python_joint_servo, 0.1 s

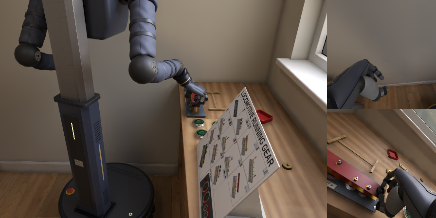R joints -48 18 10 123 -18 -66 82, 201 -421 812, 1 0 -100, 37 -93 0, 9, tips 14 30 106, 18 64 108, 7 43 65, -9 41 58, -21 41 53. L joints -46 -8 11 114 -27 -39 50, 203 317 749, 0 0 -100, -70 -72 0, 10, tips 15 -29 124, 15 -64 126, 6 -44 74, -10 -40 66, -22 -39 59. Torso joints 822. Base. Camera -894 -719 1418, 80 34 -49, 40 -92 1
right.servo_j([-0.837, 0.310, 0.182, 2.142, -0.311, -1.158, 1.439])
right.gripper.move(0.009)
right.move_thumb(0.014, 0.030, 0.106)
right.move_index(0.018, 0.064, 0.108)
right.move_middle(0.007, 0.043, 0.065)
right.move_ring(-0.009, 0.041, 0.058)
right.move_little(-0.021, 0.041, 0.053)
left.servo_j([-0.797, -0.142, 0.194, 1.990, -0.470, -0.682, 0.866])
left.gripper.move(0.010)
left.move_thumb(0.015, -0.029, 0.124)
left.move_index(0.015, -0.064, 0.126)
left.move_middle(0.006, -0.044, 0.074)
left.move_ring(-0.010, -0.040, 0.066)
left.move_little(-0.022, -0.039, 0.059)
torso.move(0.822)
base.move(0.000, 0.000, 0.000)

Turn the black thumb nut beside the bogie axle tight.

right.servo_j([-0.771, 0.235, 0.194, 2.135, -0.350, -1.273, 1.490])
right.gripper.move(0.000)
right.move_thumb(0.019, 0.048, 0.097)
right.move_index(0.022, 0.044, 0.097)
right.move_middle(0.007, 0.044, 0.064)
right.move_ring(-0.010, 0.042, 0.056)
right.move_little(-0.021, 0.041, 0.052)
left.servo_j([-0.797, -0.142, 0.194, 1.992, -0.470, -0.683, 0.866])
left.move_index(0.015, -0.064, 0.125)
left.move_little(-0.021, -0.039, 0.059)
